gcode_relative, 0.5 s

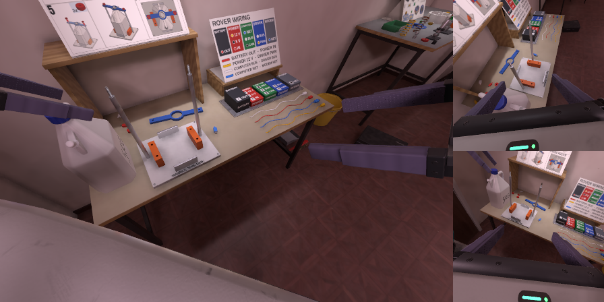R 397 -98 414, 37 72 -59, 91 -42 4, 128. L 351 442 383, 65 -22 -73, -32 -95 0, 125. Base. Head 16 52. Camera 142 20 613, 60 17 -78, 28 -96 0

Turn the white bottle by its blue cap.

T1 G91 G1 X-0.2 Y0.6 Z-0.1
M100 (base) 63.6 9.4 17.5
